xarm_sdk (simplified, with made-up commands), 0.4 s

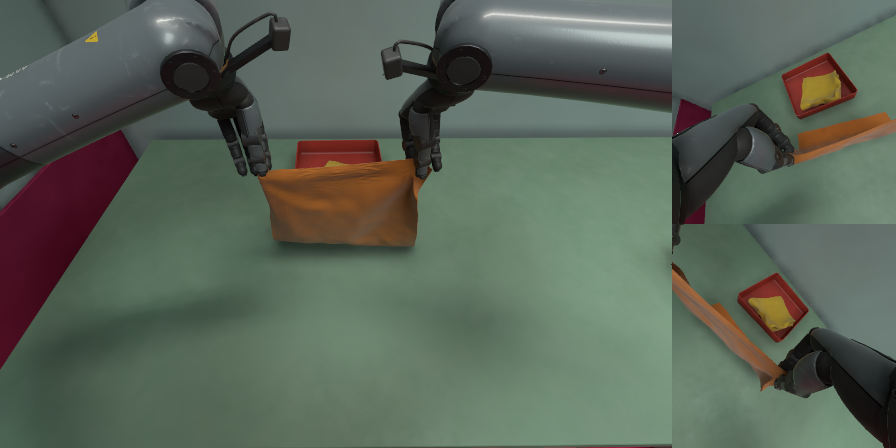R 509 -127 235, -33 -11 -94, 93 15 -34, 0, tips 16 40 124, 24 51 125, 6 49 126, -13 48 121. L 508 113 242, -29 -20 -94, -92 -19 33, 0, tips 17 -39 125, 24 -53 125, 6 -48 125, -13 -48 121. Base. Head 0 49. Camera 128 0 535, 66 0 -75, 0 -100 0
right.set_servo_cartesian([508.7, -127.2, 234.9, -159.8, 3.1, 100.1])
right.set_gripper_position(0)
right.move_thumb(16.2, 40.2, 124.3)
right.move_index(23.8, 51.4, 125.2)
right.move_middle(5.6, 49.1, 125.7)
right.move_ring(-12.6, 47.7, 121.2)
left.set_servo_cartesian([507.8, 112.7, 242.3, 160.7, -7.3, -75.6])
left.set_gripper_position(0)
left.move_thumb(16.7, -39.5, 124.6)
left.move_index(24.0, -52.9, 124.9)
left.move_middle(5.6, -48.3, 125.5)
left.move_ring(-12.6, -47.6, 121.1)
base.move(0.0, 0.0, 0.0)
head.move(-0.1, 48.7)

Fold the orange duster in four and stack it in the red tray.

right.set_servo_cartesian([484.3, -128.3, 209.9, -157.8, 3.5, 99.5])
right.move_thumb(19.2, 61.7, 115.6)
right.move_index(22.8, 36.6, 119.0)
right.move_middle(5.6, 41.4, 121.4)
right.move_ring(-13.2, 48.1, 121.2)
left.set_servo_cartesian([482.9, 113.4, 217.6, 157.6, -7.0, -76.2])
left.move_thumb(19.4, -61.5, 116.0)
left.move_index(22.9, -41.3, 120.8)
left.move_middle(5.6, -41.6, 121.9)
left.move_ring(-13.0, -47.9, 121.0)
base.move(0.2, 0.0, 0.0)
